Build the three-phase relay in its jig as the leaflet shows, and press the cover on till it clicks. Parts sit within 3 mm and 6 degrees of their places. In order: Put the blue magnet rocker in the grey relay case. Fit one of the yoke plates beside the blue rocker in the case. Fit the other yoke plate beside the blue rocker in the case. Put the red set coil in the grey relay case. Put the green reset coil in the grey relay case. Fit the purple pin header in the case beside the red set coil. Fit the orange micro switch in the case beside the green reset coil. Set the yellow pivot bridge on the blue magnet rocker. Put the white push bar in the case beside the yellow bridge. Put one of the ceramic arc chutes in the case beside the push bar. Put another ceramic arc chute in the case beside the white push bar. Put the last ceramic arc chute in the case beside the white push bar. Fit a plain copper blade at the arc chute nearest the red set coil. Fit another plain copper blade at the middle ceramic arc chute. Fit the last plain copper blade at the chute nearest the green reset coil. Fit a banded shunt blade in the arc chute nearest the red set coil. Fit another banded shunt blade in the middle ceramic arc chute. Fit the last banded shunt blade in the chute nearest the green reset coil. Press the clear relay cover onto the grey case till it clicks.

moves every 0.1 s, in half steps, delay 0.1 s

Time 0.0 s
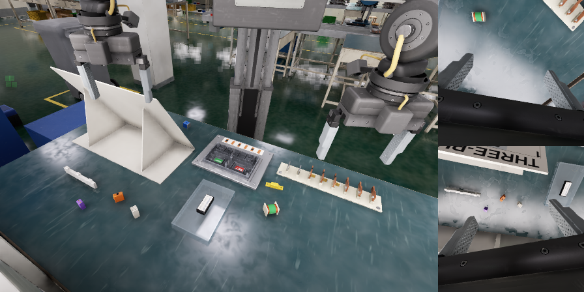C539 R446557360500600500600500493110e410465405 L563567328500600500600500493110e605478368

hold
R501500502500494500500
R501498502500486500500
R499498503500470500500
R499496506500452500495
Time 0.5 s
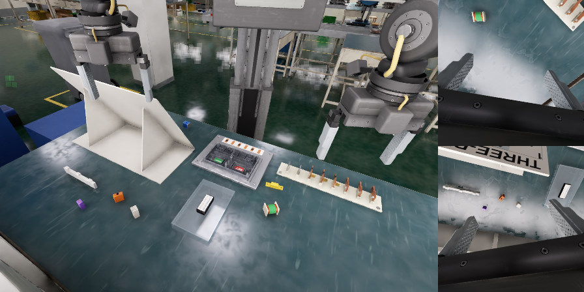C539 R446556360500600500600500499110e410465405 L563567328500600500600500493110e605478368

R497496507500434500500
R497494507500424500500e501486504
R497494507500422500500
R500494507500420500496
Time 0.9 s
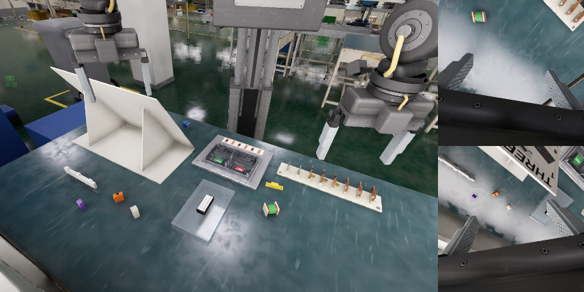C539 R445555362500600500587500549105e410463406 L563567328500600500600500493110e605478368

R500496507500420500500
R498496508500420500500e502484506
R497494509500420500500
R498494508500420500495
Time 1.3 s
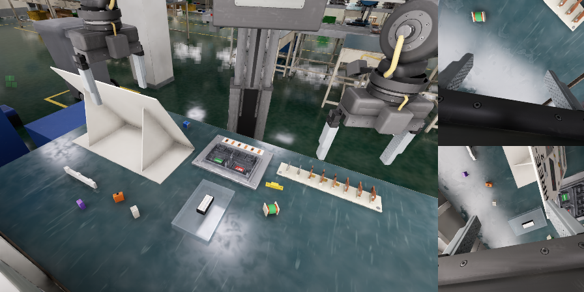C539 R445555363500600500555500584101e410461407 L563567328500600500600500493110e605478368

R498494508500420500500e495498506
R498494508500420500500e492506506
R497494507500420500500
R497496507500420500496
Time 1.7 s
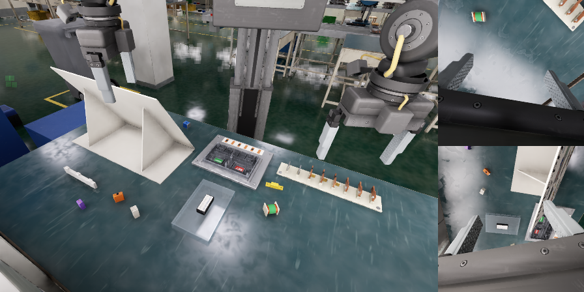C539 R445554365500600500503500600096e409460408 L563567328500600500600500493110e605478368

R498496508500420500500
R500494510500420500500
R497494509500420500500e500486507
R498494508500420500495e495496506
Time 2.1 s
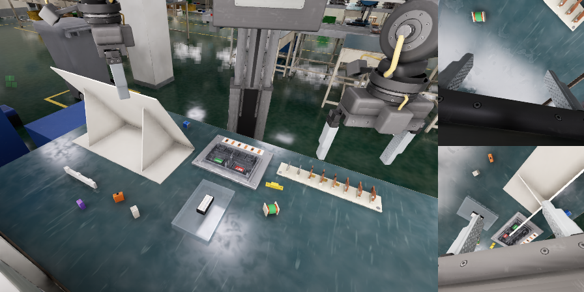C539 R444553366500600500444500583092e408459410 L563567328500600500600500493110e605478368

R498494508500420500500
R497496509500420500500
R497496509500420500500
R498494508500420500487
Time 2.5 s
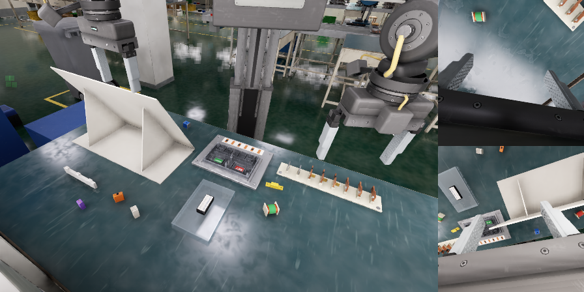C539 R444552368500600500409500541087e407458411 L563567328500600500600500493110e605478368

R497488517500422500500
R492482530500420500486
R487474548500420500500
R485468559500420500487
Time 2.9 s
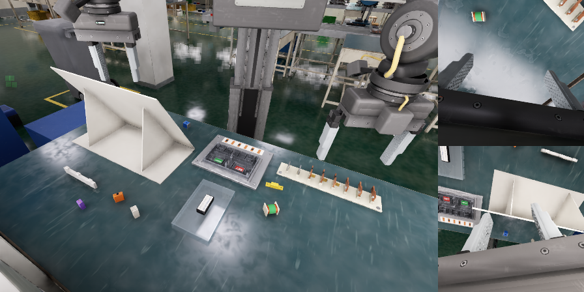C539 R442549373500600500401500487060e404456415 L563567328500600500600500493110e605478368

R484466565500424500500
R484468565500428500496e471482557
R488474552500442500500
R491482536502460499500
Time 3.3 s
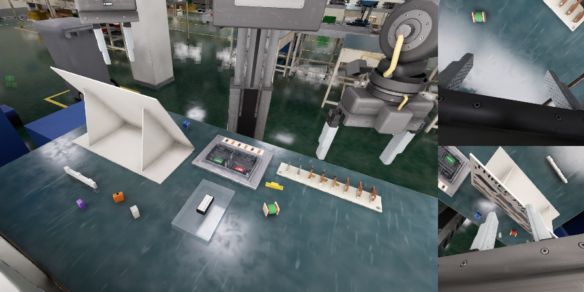C539 R439542386500600499418500442044e398453426 L563567328500600500600500493110e605478368

R495490521503480501500
hold
R500500500500498500500
R502500499
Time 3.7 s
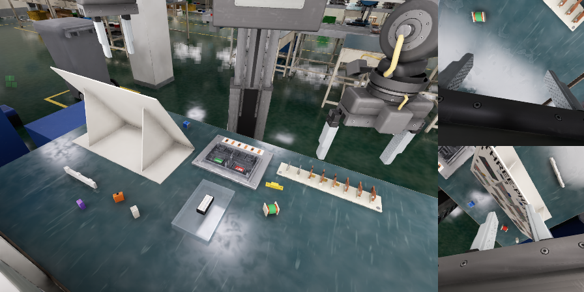C539 R439541388500600500424500435044e397453428 L563567328500600500600500493110e605478368

hold
R501498502 L501498502
R500488500e502486499 L501488502e500488500
R500472500e502468499 L500472500e500472500
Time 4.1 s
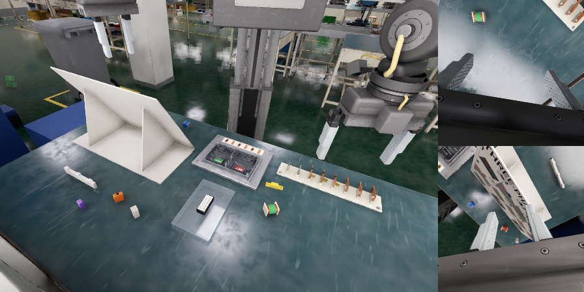C539 R439541388500600500424500435044e397453429 L563567328500600500600500493110e605478368

R500458500e502456499 L500456500e500456500
R501456502e501456497 L501456502e500456500
R501466502e499466498 L501466502e500466500
R500482500 L500484500
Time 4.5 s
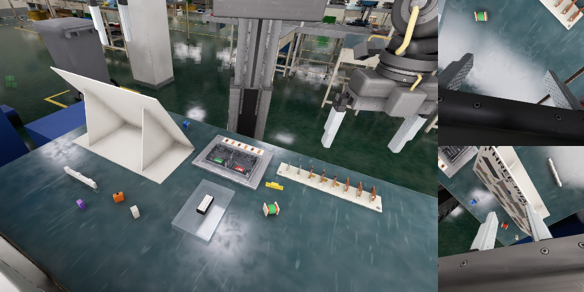C539 R439532388500600500424500435044e397444428 L563558328500600500600500493110e605469368

hold
hold
hold
hold
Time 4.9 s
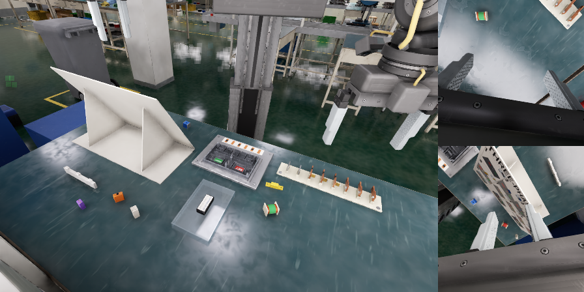C539 R439532388500600500424500435044e397443428 L563558328500600500600500493110e605469368

hold
R503510505
R507526507500498500500
R513552515500496500500
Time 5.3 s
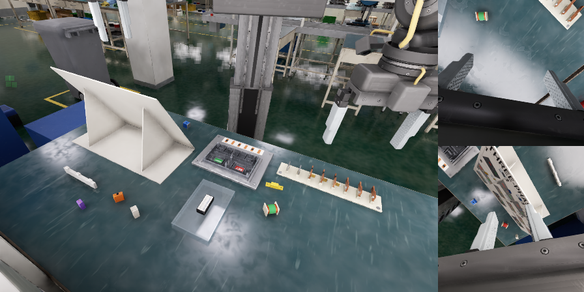C539 R439533389500600500424500435044e397443428 L563558328500600500600500493110e605469368

R519574521500494500500
R524592532500492500500e496564466
R528598537500492500500
R530602543500492500500e501580463
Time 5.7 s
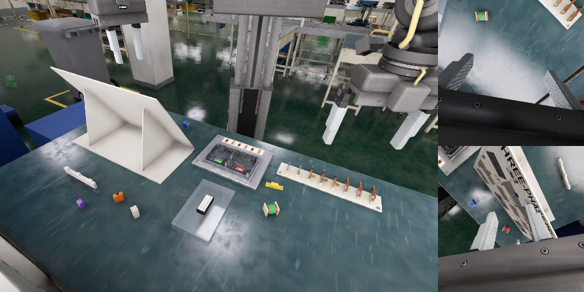C539 R443548393500600500427500431044e397451423 L563558328500600500600500493110e605469368

R531598544500492500500e502584464
R533596550500490500500e509584464
R534592552499490498500
R534592559499490498500e512590472
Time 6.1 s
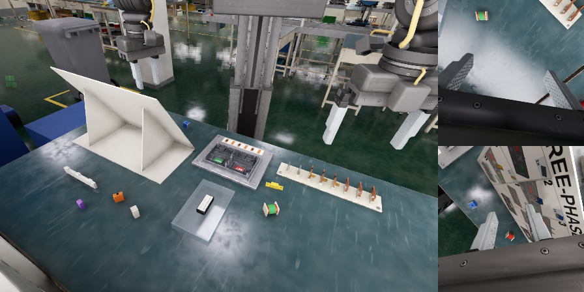C539 R449568402500600500432500427044e398468415 L563558328500600500600500493110e605469368

R534586564500488500500e518596473
R535582568500488500500e523594474
R535580571500488500500e531590474
R535576575500488500500e534594479
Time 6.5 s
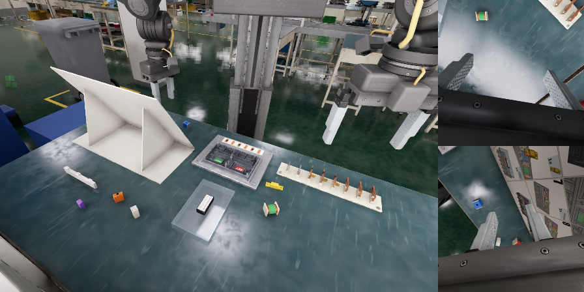C539 R457588417500600500439500421044e403490408 L563558328500600500600500493110e605469368

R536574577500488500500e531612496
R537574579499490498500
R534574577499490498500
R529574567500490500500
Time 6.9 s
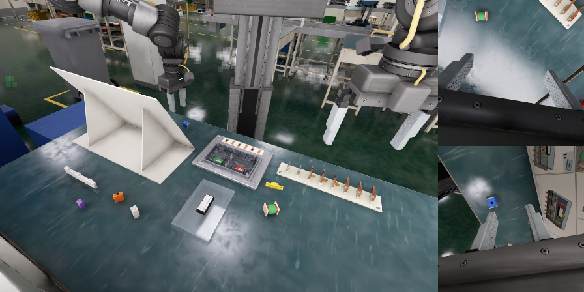C539 R463601430500600500444500417044e408507408 L563558328500600500600500493110e605469368

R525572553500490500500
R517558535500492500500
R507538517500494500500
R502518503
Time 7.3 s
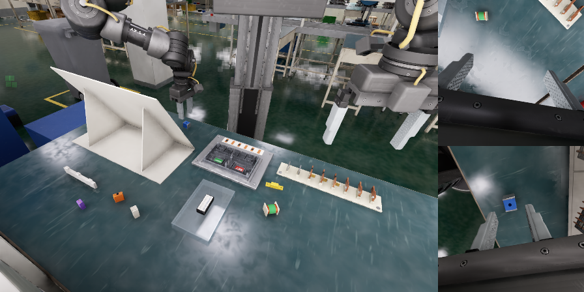C539 R467614440500600500449500414044e413524412 L563558328500600500600500493110e605469368

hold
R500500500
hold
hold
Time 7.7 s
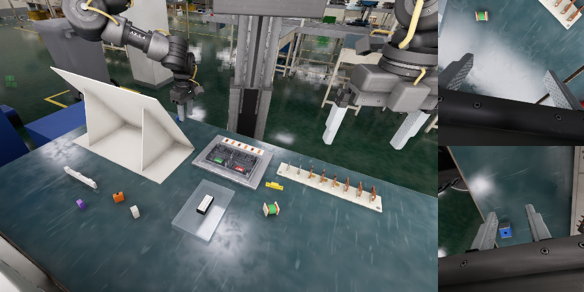C539 R467615440500600500450500413044e412525414 L563558328500600500600500493110e605469368

hold
R500498500
R499488503
R496478508
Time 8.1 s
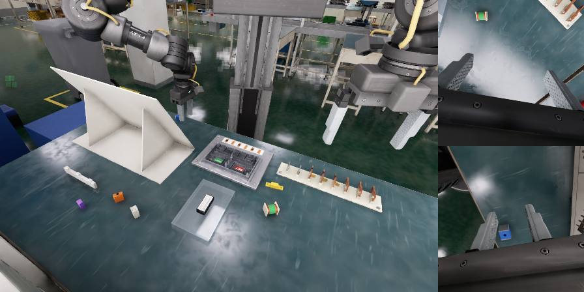C539 R467615440500600500450500413044e412525414 L563558328500600500600500493110e605469368

R482472527500502500500
R465476548500504500500
R458494563499504498500
R458516563499504498500
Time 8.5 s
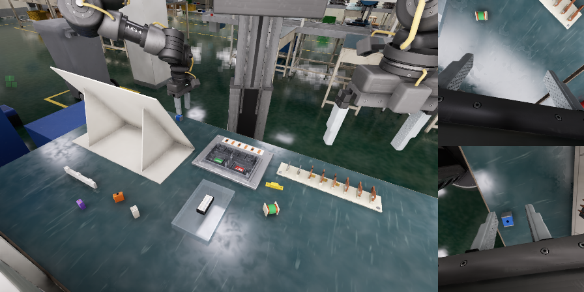C539 R463610446500600500449500414044e409523417 L564558328500600500600500493110e605469368

R468528542
R482526520500502500500
R498516501
hold
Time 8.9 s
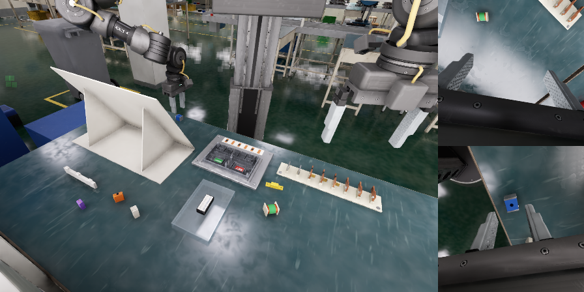C539 R458615454500600500447500415044e396524438 L563558328500600500600500493110e605469368

R503500498
hold
hold
hold
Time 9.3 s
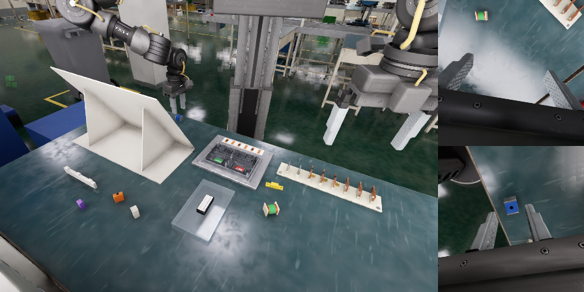C539 R458615453500600500447500415044e396524438 L563558328500600500600500493110e605469368

R500508500
R500518500 L502500499
R500528500
R498534501e502512513
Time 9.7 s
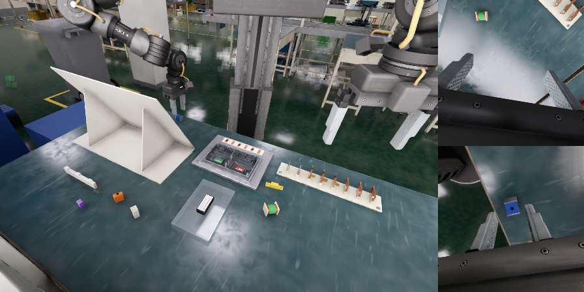C539 R458619453500600500447500415044e395525441 L563558328500600500600500493110e605469368

R498530501
R500520500
hold
R502502499
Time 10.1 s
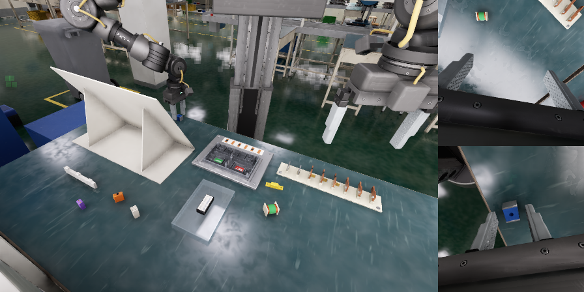C539 R458623454500600500447500415044e396527442 L563558328500600500600500493110e605469368

hold
R500500500498500501471
hold
R501500502500500500500
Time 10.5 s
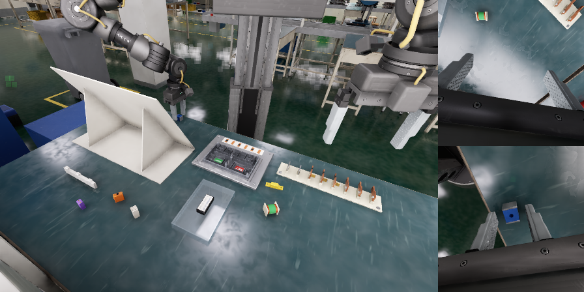C539 R458623453500600500447500415044e396527442 L563558328500600500600500493110e605469368

hold
hold
hold
hold
R500500500500500500492
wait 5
R500490500
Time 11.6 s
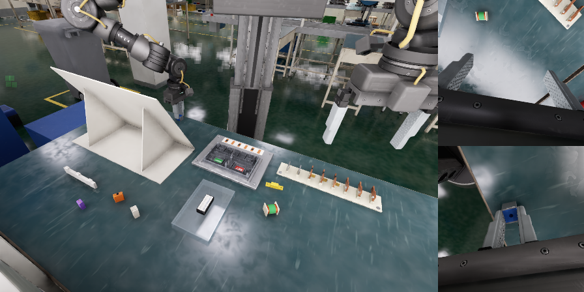C539 R458623454500600500447500415020e396527442 L563558328500600500600500493110e605469368

R500474500
R500452500500506500500
R503436498500512500500
R515438483500526500500
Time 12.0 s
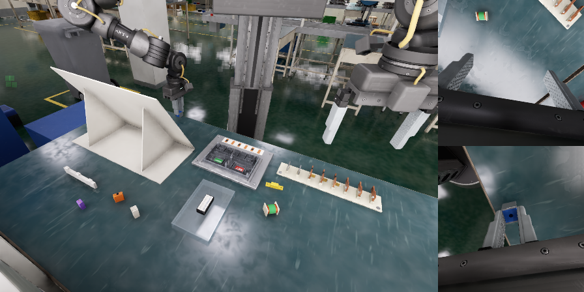C539 R458617454500600500445500417020e395525441 L563558328500600500600500493110e605469368

R525448466501540502500
R533462446501546502500
R544476423502546503500e601484362
R558492409501546502500e598478386
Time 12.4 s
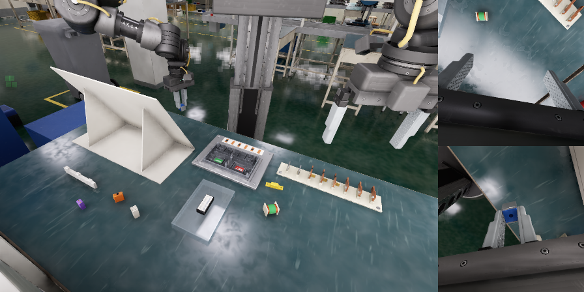C539 R464606444501600500423501436020e410521414 L563558328500600500600500493110e605469368

R568498402501548502500e594476403
R569500403500550500500e580470423
R569498403500550500500e568472441
R568498402500550500500e561474451
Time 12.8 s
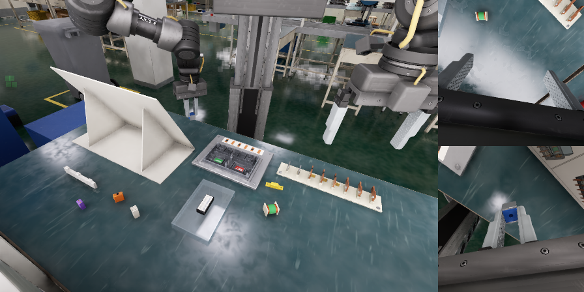C539 R476606427500600500408500461020e423517400 L563558328500600500600500493110e605469368

R568498402500550500500e558478457
R569500403500550500500e559476459
R568500402497550499500e561474462
R568500402497548499500
